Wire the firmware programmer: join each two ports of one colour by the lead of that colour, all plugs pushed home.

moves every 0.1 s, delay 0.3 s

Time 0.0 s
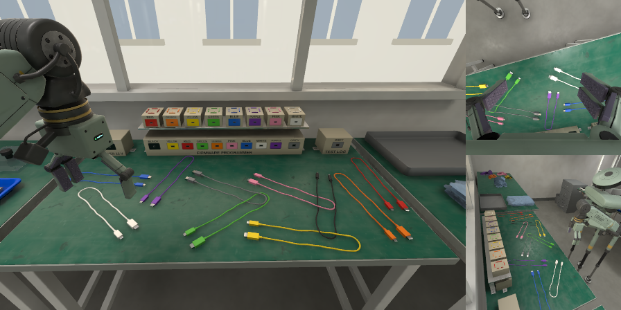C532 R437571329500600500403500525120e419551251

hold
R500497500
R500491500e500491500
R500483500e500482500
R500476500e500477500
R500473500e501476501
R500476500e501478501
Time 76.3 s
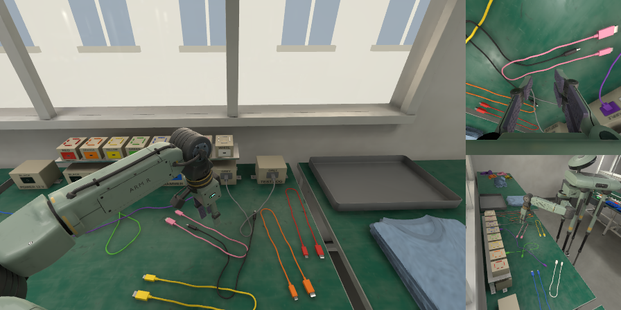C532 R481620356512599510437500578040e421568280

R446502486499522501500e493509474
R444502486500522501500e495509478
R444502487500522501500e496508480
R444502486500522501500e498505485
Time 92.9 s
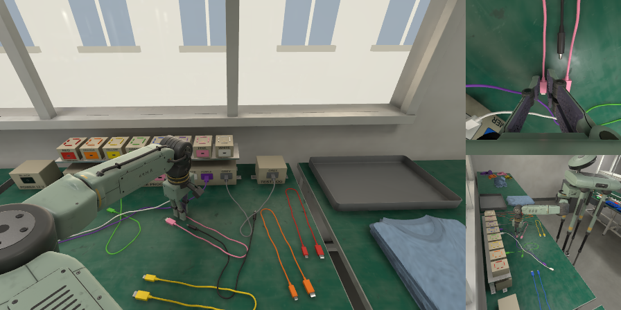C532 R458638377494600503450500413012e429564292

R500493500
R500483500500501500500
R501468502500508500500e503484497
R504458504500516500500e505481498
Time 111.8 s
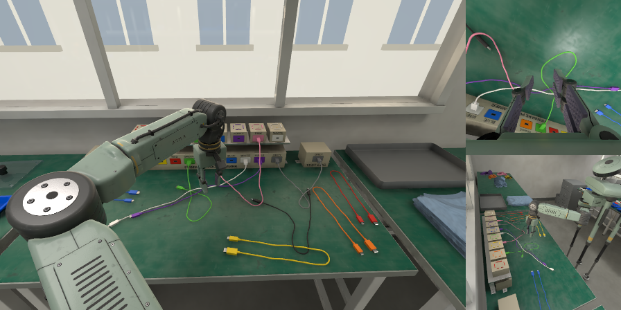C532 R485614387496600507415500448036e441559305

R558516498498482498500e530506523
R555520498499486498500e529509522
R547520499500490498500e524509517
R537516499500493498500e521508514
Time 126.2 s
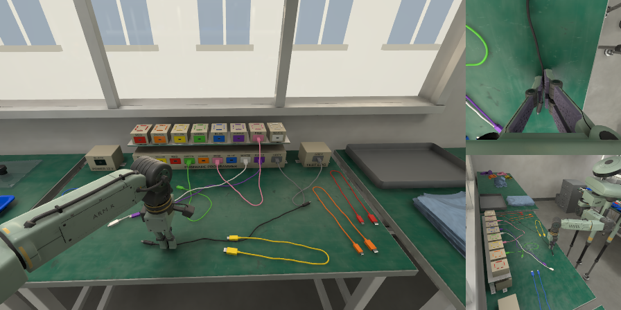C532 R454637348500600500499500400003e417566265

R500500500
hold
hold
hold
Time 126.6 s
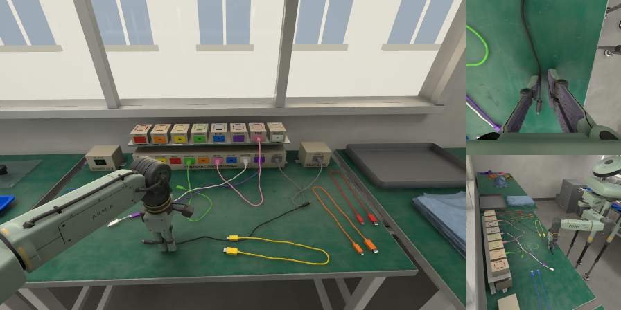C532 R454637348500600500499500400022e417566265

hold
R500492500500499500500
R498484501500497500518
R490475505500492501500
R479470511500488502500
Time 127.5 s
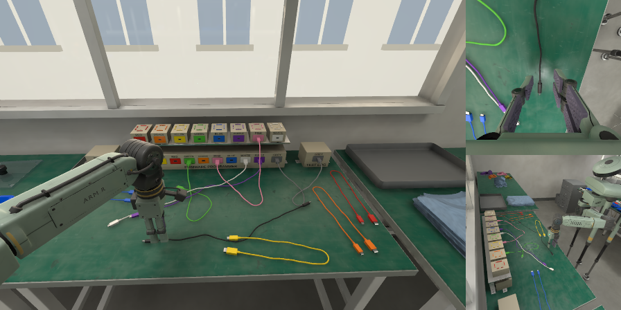C532 R447625351499600500513500401040e418562265

R453502526499478503500
R456504524499481502500e508505525
R462504520500487502500
R469503516500492502500
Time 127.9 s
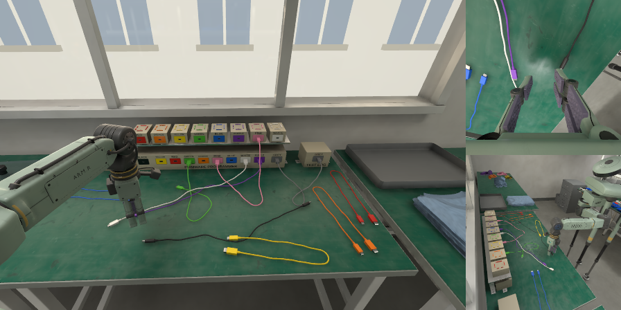C532 R427622362496600497547499412040e421560272

R480503511
R488503507500499501500
hold
R499500501501500501500
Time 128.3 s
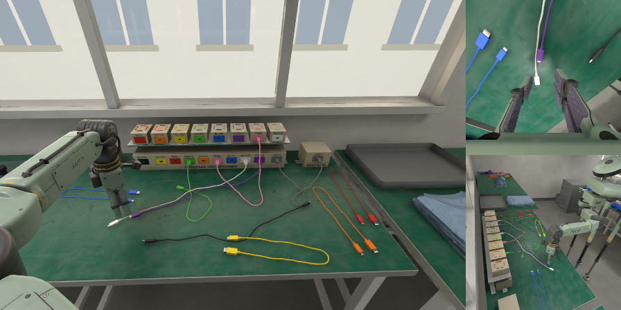C532 R411624371496600495562499421040e425564284

R500500500
hold
hold
R497508499500499500484
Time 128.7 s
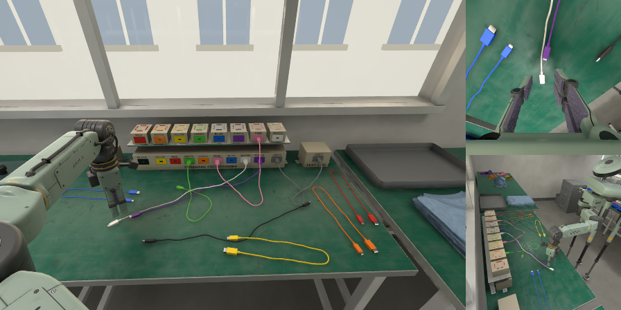C532 R409624372495600496562500422040e425564285

R494517498500497500500
R493523498500496500500
R493525498500497500500e498509500
R496520499
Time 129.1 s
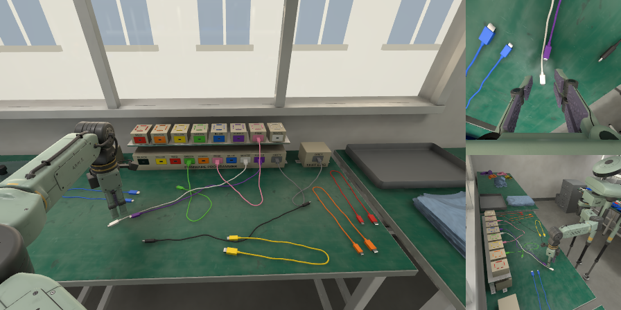C532 R408626371495600496563500422038e424565284

R499514499500499500500
R500508500
R500504500
hold
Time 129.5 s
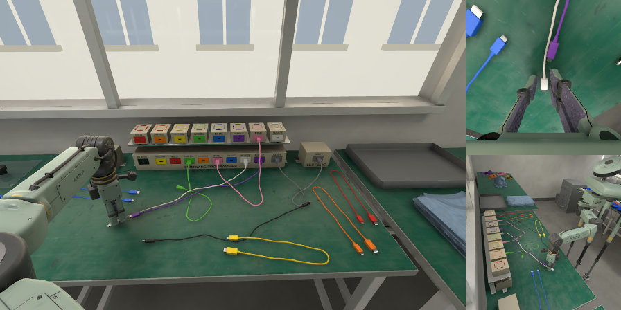C532 R406636371495600496566500425024e424569284

R500502500500500500476
hold
hold
hold
hold
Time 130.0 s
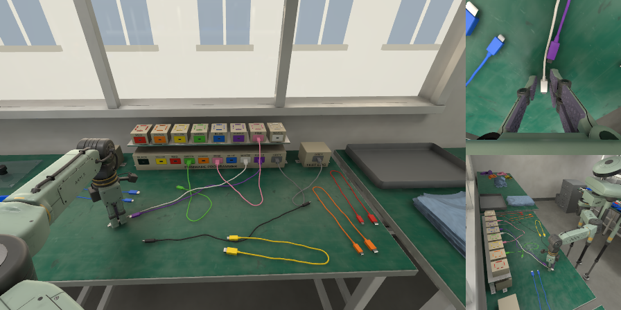C532 R406637371495600496566500425024e423570284

hold
hold
hold
hold
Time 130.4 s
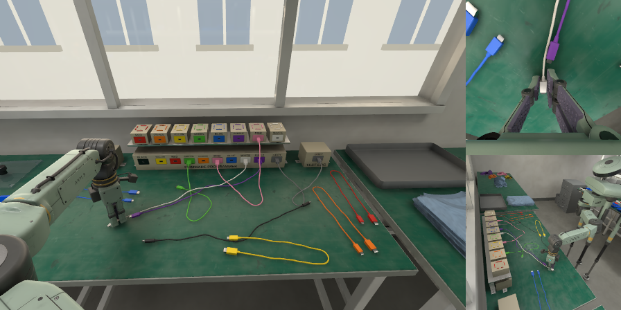C532 R406637371495600495566500425013e423570284

hold
R499493500
R501484500500501501500
R512472500500503500500
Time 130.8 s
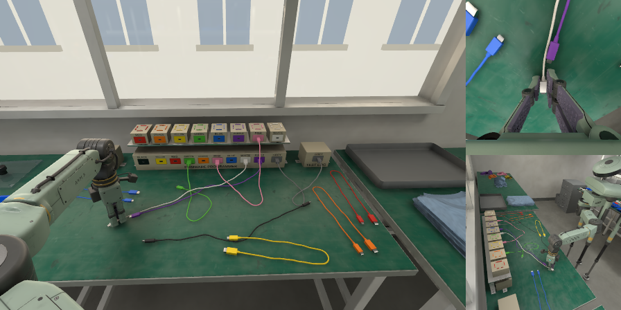C532 R406637371495600495566500425012e423570284

R526467500500506500500
R540469499499511500500e503479495
R550476498499516500500e503481496
R555483498500519499500e503485498
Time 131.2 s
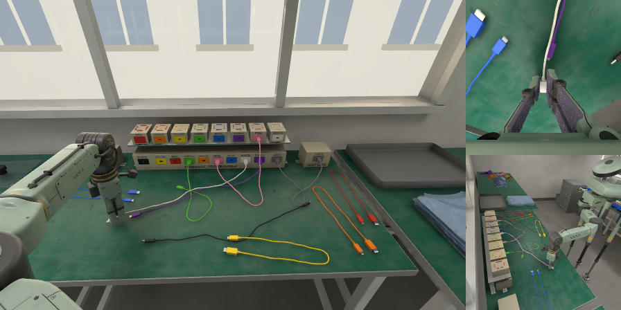C532 R408631371495600496565500424012e424567284

R557486499500521499500e504488501
R557487499499523499500e505492504
R557487499499524499500e506493507
R555488498500524500500e507492509
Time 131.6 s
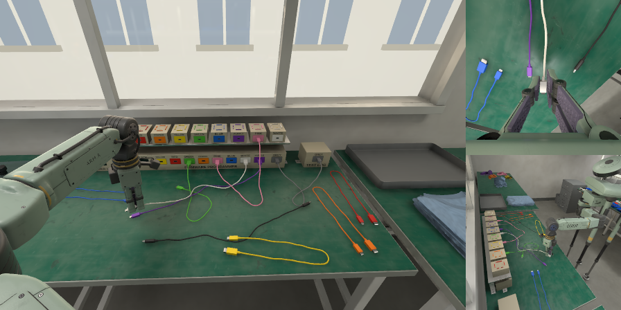C532 R431619370493600497543501410012e425558282

R556488498500525500500e509492512
R556488499500524499500e511494515
R556487499499522499500e512495517
R556487498499521499500e514494519
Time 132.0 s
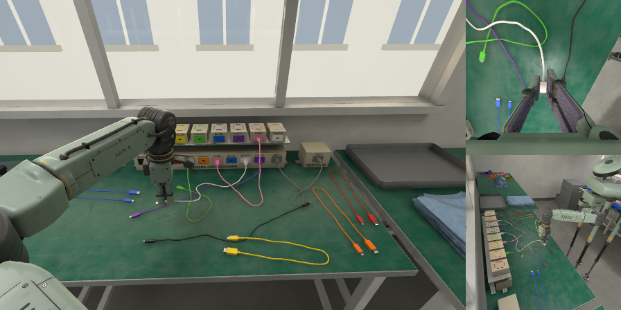C532 R453614369492600499512500401012e427555284

R555488498500519500500e516494520
R551489498500515500500e517494520
R546490499500511499500e517495519
R533492500500507499500e514495514
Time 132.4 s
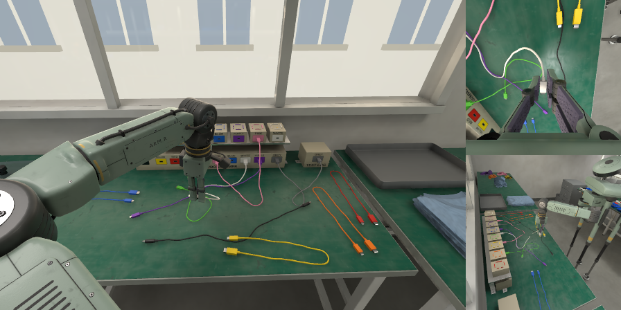C532 R478609368493600501478500403012e433552292

R520495500e509498509
R509498500e503500504
hold
hold
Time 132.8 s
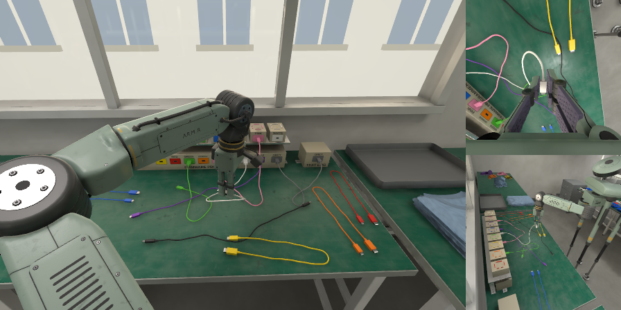C532 R497604367493600503461500408012e440549300

R499500500500501500500
hold
R500500500500500500500
hold
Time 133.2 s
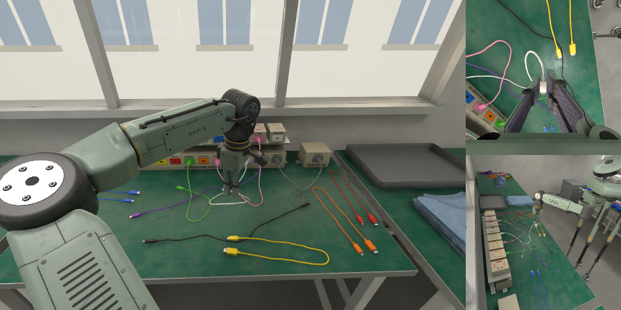C532 R500604367494600503461500408012e441549301

B502503500
B506509500
B510516500
B514522500
B517527500
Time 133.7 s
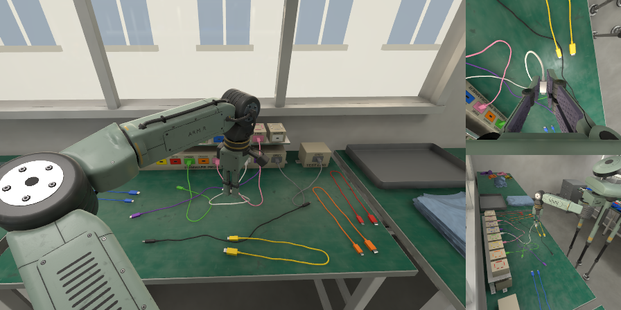C532 R500604368494600503460500408012e441550301

B520532500
B522535500
B523538499
B525540499
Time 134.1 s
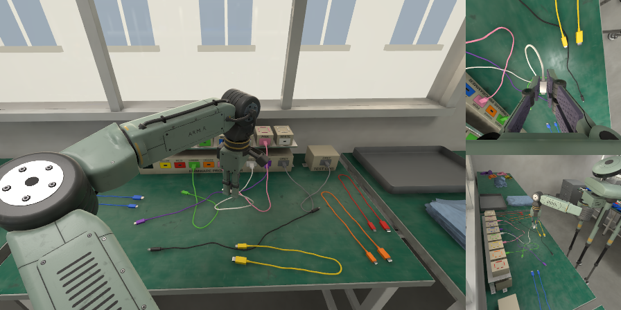C532 R500604367493600503460500408012e439550302

B526541500
B525539500
B524539500
B522537499
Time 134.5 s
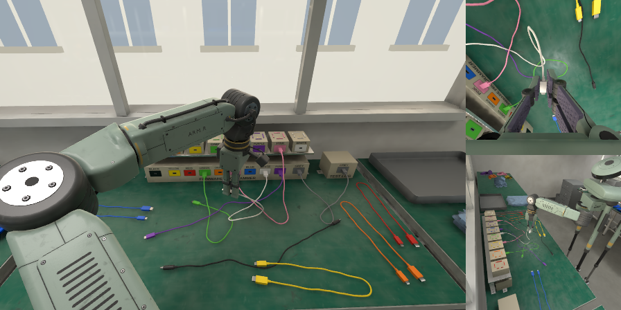C532 R500604368494600503460500408012e441550301

B520533500
B518528500
B514523500
B511517500
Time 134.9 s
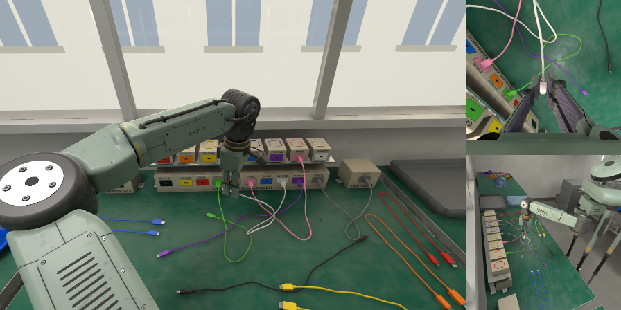C532 R500604367494600503460500408012e441549301

B507511500
B503505500
hold
hold
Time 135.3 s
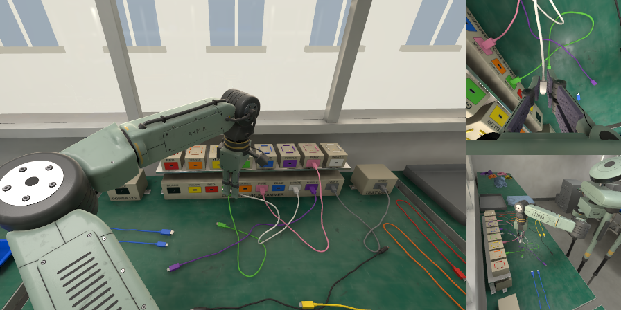C532 R500604367494600503460500408012e441550301

hold
hold
hold
hold
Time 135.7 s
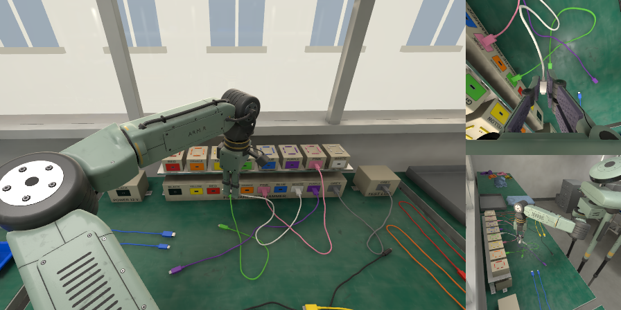C532 R500604367494600503460500408012e441550301

hold
R509499501500501500500
R521498502500504500500
R536497503500509500500
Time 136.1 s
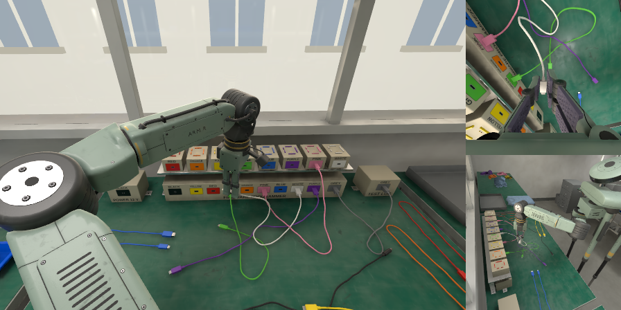C532 R500604367494600503460500408012e441550301

R549495504500513500500e528497524
R558493504500518500500e536496528
R561492504500523500500e538499528
R562491505501526500500e541501527
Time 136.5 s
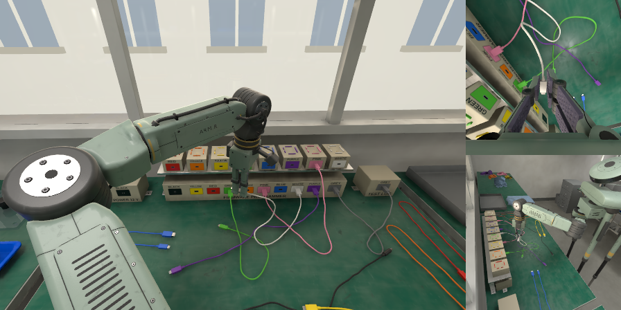C532 R509603368494600503454500411012e446550306

R561491505501527499500e543502525
R561490505500528499500e545502522
R559490505500528499500e546502519
R560492505500527500500e550503517
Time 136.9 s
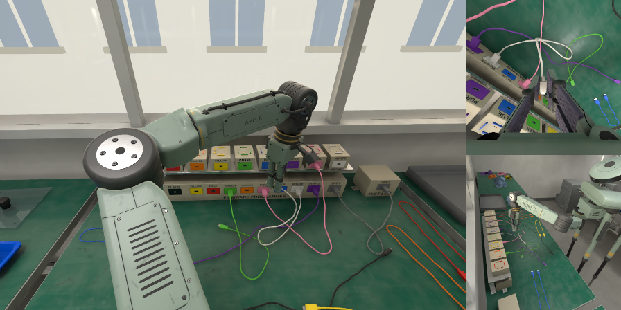C532 R534600370494600505428499431012e463549318

R561495505501525500500e552505514
R561499507501522499500e554507511
R559503510501519499500e557508508
R548508518501514499500e552510505
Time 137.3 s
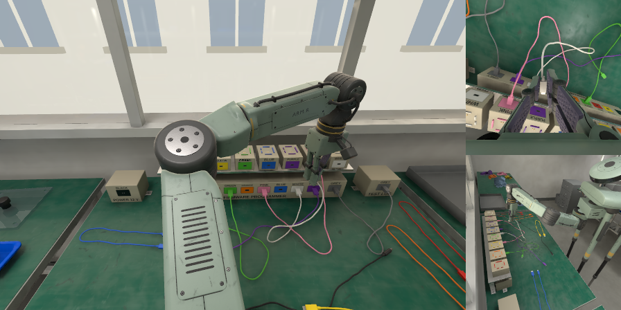C532 R561596372497600505406499466012e484550327

R534512526501508499500e544512502
R517513529e532512501
R505511527e521509501
R499509520
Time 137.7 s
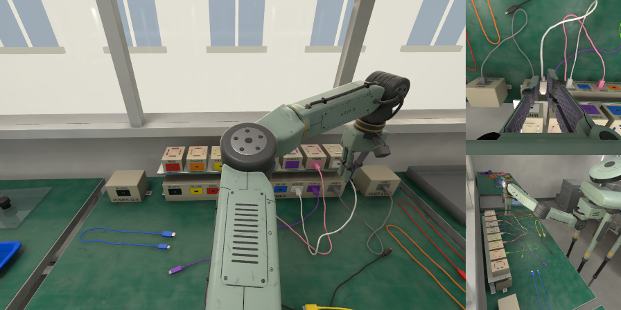C532 R587597378499600506400499496012e514555330

R498506513
R498503507
hold
hold
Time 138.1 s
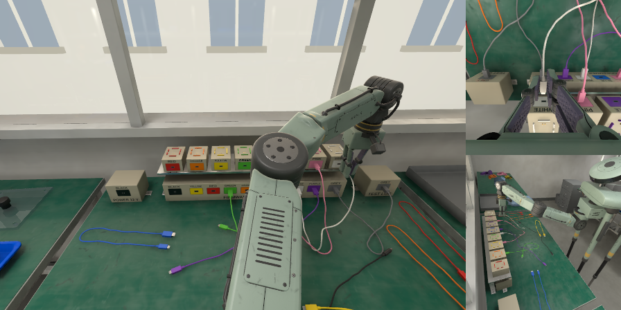C532 R591601387500600506400500497012e520558330

hold
hold
R500499504
R500499507499500501500
R500500508
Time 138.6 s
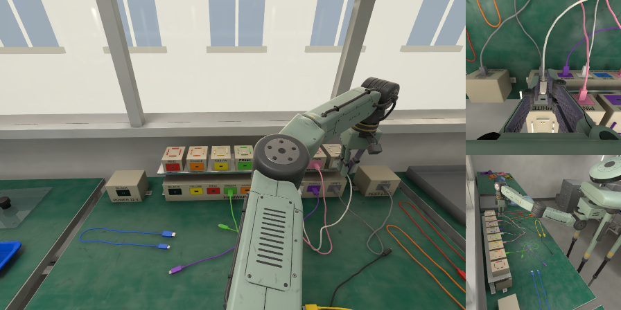C532 R590602389500600507400500497012e520558330

R500501507
R499500506
R500500505
R500500506
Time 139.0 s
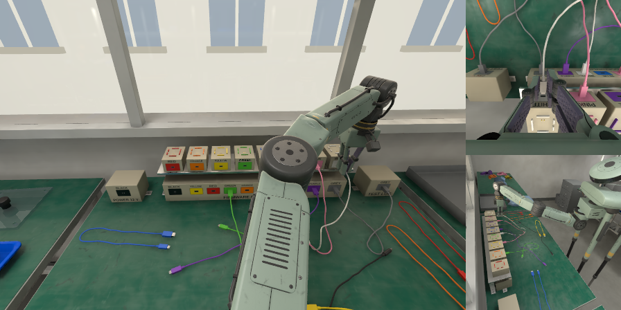C532 R590602391499600506400499497012e524559330

R500500506
R499500506
hold
hold
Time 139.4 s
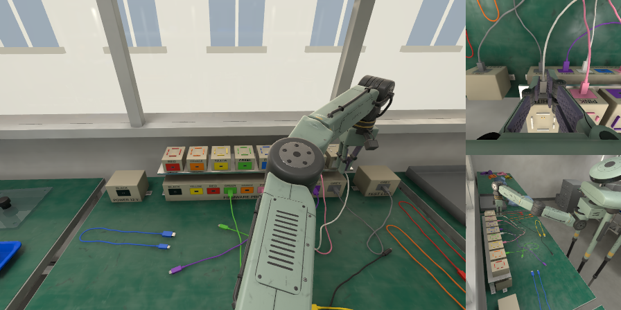C532 R590602393499600505400499497012e527560329

hold
R499500506
R499500508
R499500508
hold
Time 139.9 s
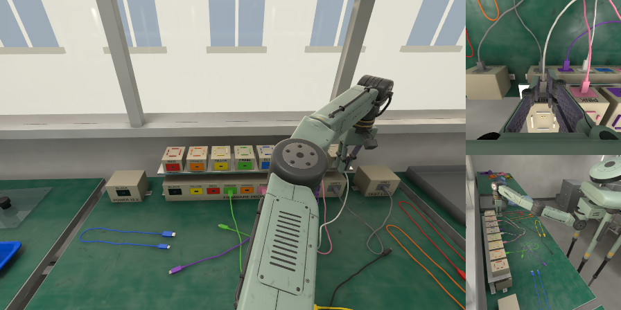C532 R590602394499600505400499497012e528560329

hold
R499500503
R499500499
R499500499
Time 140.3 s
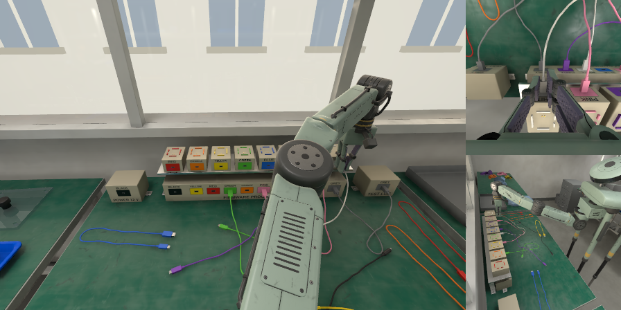C532 R590602394499600504400499497012e530560329

R499500499
R499500499500500500500
hold
hold
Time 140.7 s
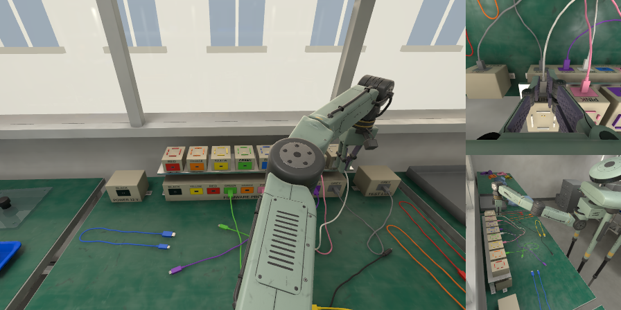C532 R590602394499600506400500497012e527560329

R500500500500500500500
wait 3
R500500500500500500510
hold
hold
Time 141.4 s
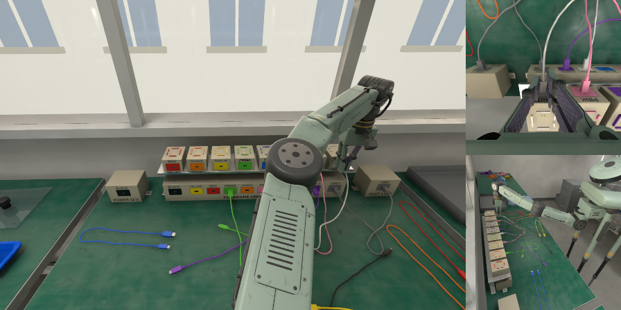C532 R590602394500600506400500498012e526560329

hold
hold
hold
R501492495
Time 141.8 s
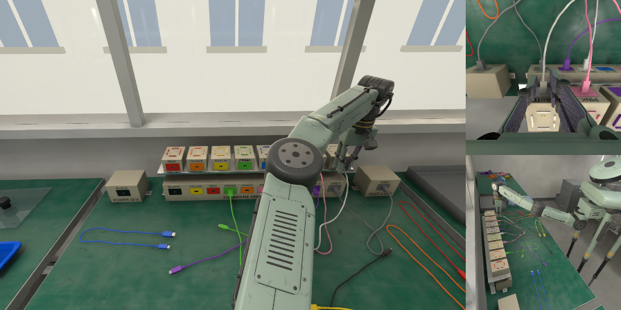C532 R590602394500600507400500498022e526560329

R503485488500501500518
R511483474500506500500
R520488461500513500500
R525495456500523500500e492493500
R527501456500532500500e495497500
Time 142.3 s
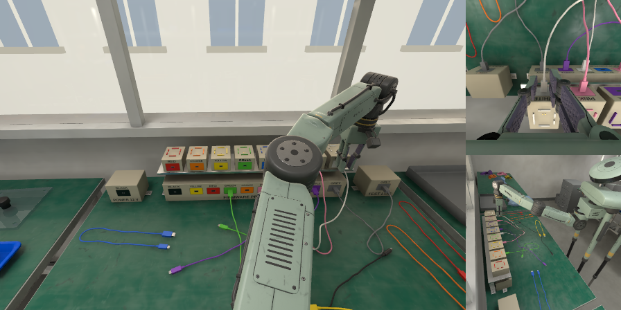C532 R591598390500600507400500499026e524557329

R526506458500538500500e498502501
R525509460501541499500e500506503
R522511464501542499500e500508503
R520512467500542499500e503510503
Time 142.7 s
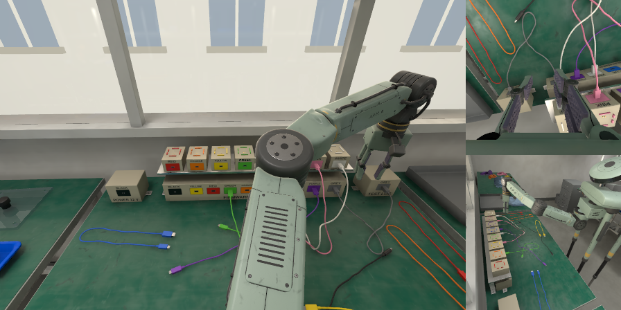C532 R602596371502600507407499537040e521556329

R520513468500544499500e505513503
R519515471500543499500e506513502
R519516471499543499500e508512501
R518516471499543499500
